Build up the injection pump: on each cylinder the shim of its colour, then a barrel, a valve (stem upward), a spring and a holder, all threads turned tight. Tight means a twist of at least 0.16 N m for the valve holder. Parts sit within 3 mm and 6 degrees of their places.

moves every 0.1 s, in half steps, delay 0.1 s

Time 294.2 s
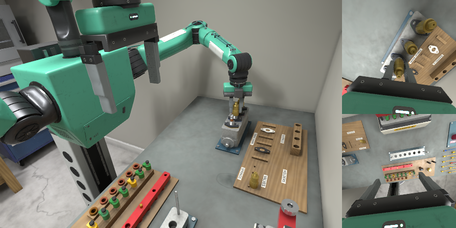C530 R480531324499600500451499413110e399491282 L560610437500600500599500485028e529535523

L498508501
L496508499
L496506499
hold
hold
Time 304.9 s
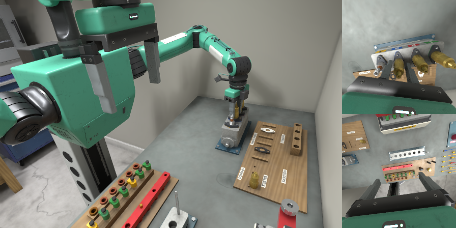C530 R480531324499600500451499413110e399491282 L560613437500600499572500569038e529540524

L496498501500390500500
L496498501500388500500e502494495
L498498501501388502500
L497496499500388500500e502494495
L497498499500388500500
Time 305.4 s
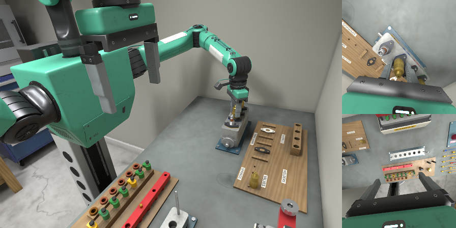C530 R480531324499600500451499413110e399490282 L560613437499600500478500598038e530539524

L497498499500388500500e502494495
L498498501500388500500
L498498501500390500500
L498498501500388500500e502496495
L497498499500388500500
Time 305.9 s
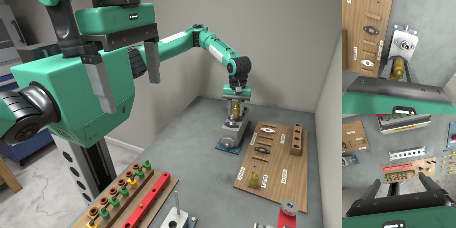C530 R480531324499600500451499413110e399491282 L560614437500600500405500532038e529539524

L497498499500388500500e502494495
L498498501500388500500
L498496501500388500500e502494495
L498498501500388500500
L497498499500390500500e502492495
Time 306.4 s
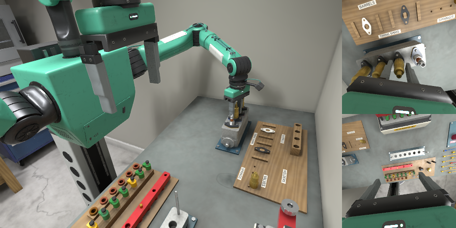C530 R480531324499600500451499413110e399491282 L560613437500600500424500435038e529538524

L496498499500390500500
L497498499500388500500
L498498501498388501500e501496497
L498498501498388501500
L496498501500388500500
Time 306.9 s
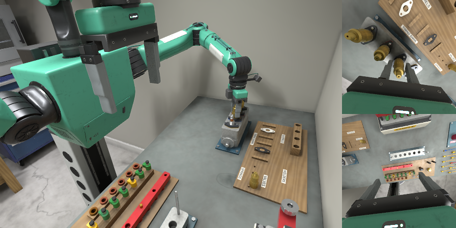C530 R480531324499600500451499413110e399490282 L560613437500600500516500401038e529537523

L496498501500388500500e502492493
L498498501500388500500
L499496498500388500500
L497498499500388500500e502494495
L497498499500396500500
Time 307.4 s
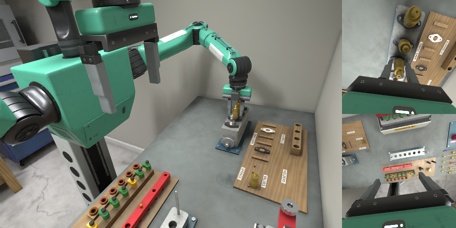C530 R480531324499600500451499413110e399491282 L560613437500600500593500463038e529536523

L498498501500434500500
L498498501
hold
L497498499500500500482
hold
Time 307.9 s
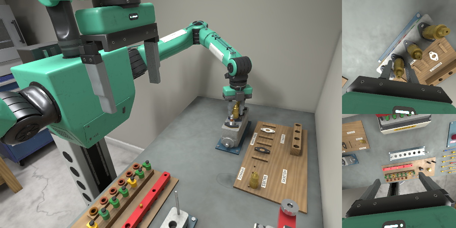C530 R480531324499600500451499413110e399491282 L560614437499600500600501502038e529535523

hold
hold
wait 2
L498498501499546498500
L498498501499592498500e502504499
L498498501500610500500
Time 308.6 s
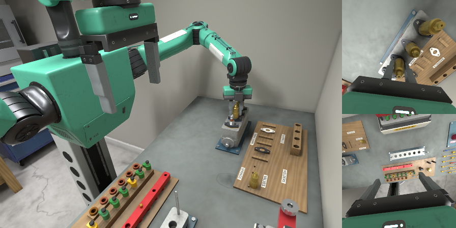C530 R480531324499600500451499413110e399491282 L560614437500600500598500480028e529535523

L498498501500610500500e503502497
L498498501500612500500
L497498499499612498500e501500497
L497498499499612498500
L497498499499612498500
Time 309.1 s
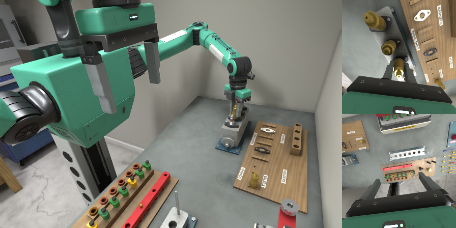C530 R480531324499600500451499413110e399491282 L560614437500600500534500406028e530536523

L498498501500612500500e502502499
L498498501500612500500
L497498499500612500500
L497498499500612500500e502502499
L497498499500612500500
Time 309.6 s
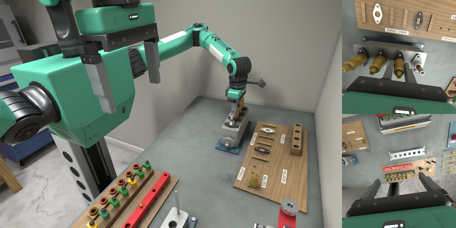C530 R480531324499600500451499413110e399490282 L560614437500600500437500423028e530538523

L497498499500612500500e502502499
L497498499500612500500
L497498499500612500500e502502499
L497498499500612500500
L497498499500612500500e502498495
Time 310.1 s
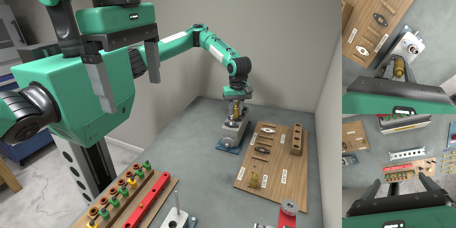C530 R480531324499600500451499413110e399491282 L560614437500600500401500515028e530539523

L497498499500610500500
L497498499500610500500
L498498501498612501500e501500497
L498498501498612501500
L497498499499612498500
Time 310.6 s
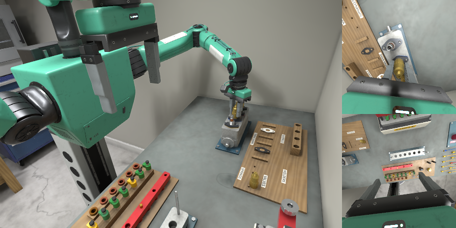C530 R480531324499600500451499413110e399491282 L560614437499600499461500592028e530539524

L497498499499612498500e503502497
L497498499500612500500
L497498499500612500500
L498498501499612498500e501502497
L498498501499604498510
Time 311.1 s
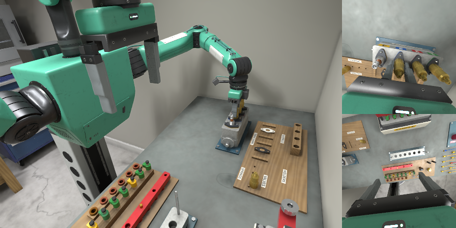C530 R480531324499600500451499413110e399490282 L560614437499600500559500581028e530540524

L498498501500566500509
L498498501500524500500
L496498501500504500500
L496498499500492500500
L497496499500454500500
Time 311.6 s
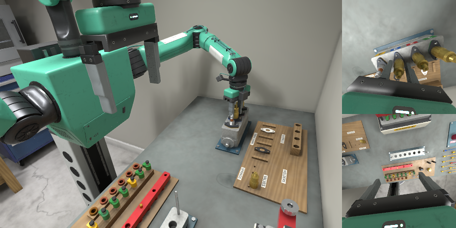C530 R480531324499600500451499413110e399491282 L560614437500600500586500552037e530540524

L497498499500414500500e502494495
L498498501500392500500
L498498501500388500500
L498498501500388500500e502494495
L498498501500388500500
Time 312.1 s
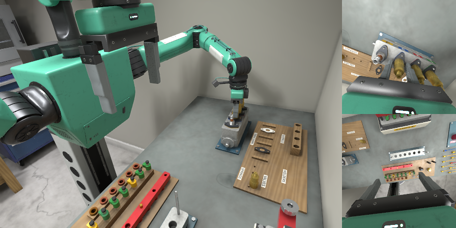C530 R480531324499600500451499413110e399491282 L560614437500600500519501598037e529540524

L497496499500388500500
L497498499500388500500e502494495
L497498499500388500500
L497498499500390500500
L496498501500390500500e502496495
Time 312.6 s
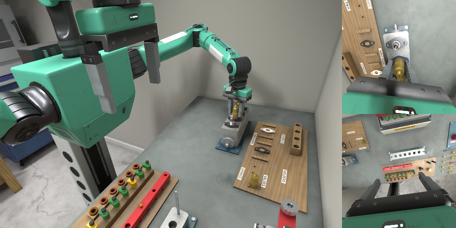C530 R480531324499600500451499413110e399491282 L560614437500600499426500567037e529539524

L498498501500388500500
L498498501500388500500
L498498501501388502500e503498497
L498498501500388500500
L497498499500388500500e502492495
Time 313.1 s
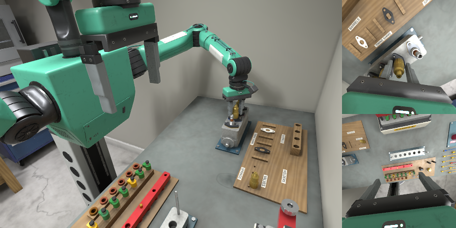C530 R480531324499600500451499413110e399490282 L560614437500600500404499471037e529538524

L496498499500388500500
L498496501500388500500e502496495
L498498501500388500500
L498498501500388500500e502494495
L497498499500390500500
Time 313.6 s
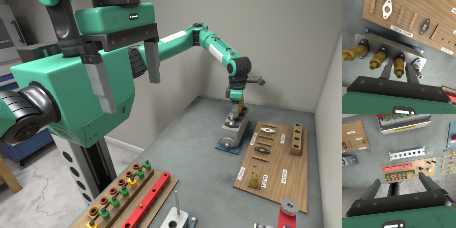C530 R480531324499600500451499413110e399490282 L560614437500600500476500403037e530538523

L497496499498390501500e501492496
L498498501498388501500
L498498501500388500500
L498498501500388500500e502494495
L497498499500388500500
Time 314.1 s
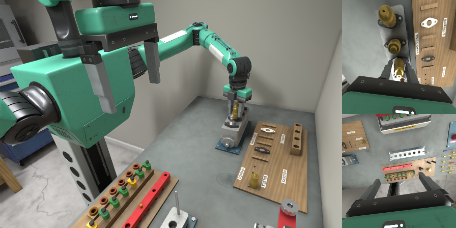C530 R480531324499600500451499413110e399491282 L560614437500600500570500429037e529537523

L497498499500388500500
L496500501500396500500e502496495
L498498501500434500500
L497496499500476500500
hold
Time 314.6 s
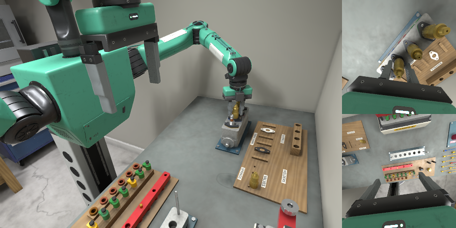C530 R480531324499600500451499413110e399490282 L560614437500600500600500502037e529535523

L498498501500500500482
hold
hold
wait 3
L496498501500546500500
L498498501499592498500
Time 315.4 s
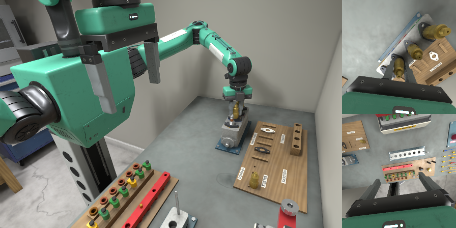C530 R480531324499600500451499413110e399490282 L560614437499600500600501502028e529535523

L498498501499610498500e501500497
L498498501500612500500
L497498499500612500500
L498498501499610498500e503506497
L498498501499612498500
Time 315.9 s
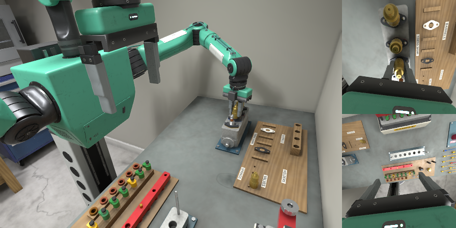C530 R480531324499600500451499413110e399491282 L560614437499600500560500420028e529537523

L498498501500612500500e502498495
L497498499500612500500
L497498499499612498500
L497498499499612498500e503504497
L498498501499612498500
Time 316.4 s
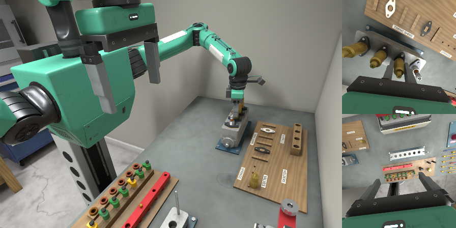C530 R480531324499600500451499413110e399491282 L560614437499600500463500407028e529538523

L497498499500612500500e503500497
L497498499500612500500
L497498499499612498500
L497498499499612498500e501500497
L497498499500612500500
